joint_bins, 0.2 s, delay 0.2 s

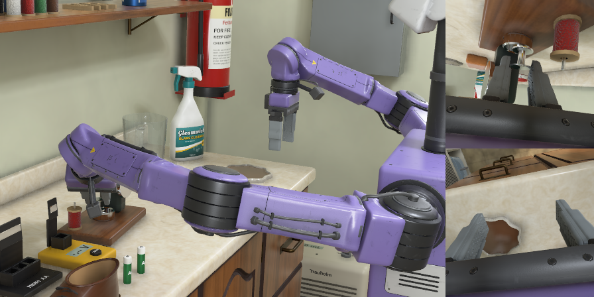R joints 110 70 95 101 44 145 156, 463 -362 132, 0 0 -100, 0 100 0, 94. L joints 101 30 79 58 -26 -64 -33, 704 98 80, 30 -68 -67, 92 40 0, 27. Torso joints 633. Camera -72 1346 561, 36 -90 -25, -92 -38 4

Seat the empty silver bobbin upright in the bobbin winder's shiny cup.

128 128 128 128 128 128 128 255 127 126 128 126 128 129 128 63 128
